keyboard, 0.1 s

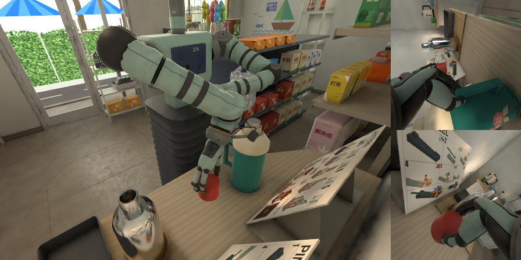R 23 376 340, 0 100 0, -65 0 -76, 51, tips 13 8 105, 17 72 105, 3 72 105. L 104 400 558, 55 71 -44, 62 0 78, 12, tips 12 -26 104, 18 -50 106, 4 -51 105. Base. Camera 559, -2 53 85, 100 4 0

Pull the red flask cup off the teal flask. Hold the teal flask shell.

R> a4 f23 s3 e5 x15 L> x12
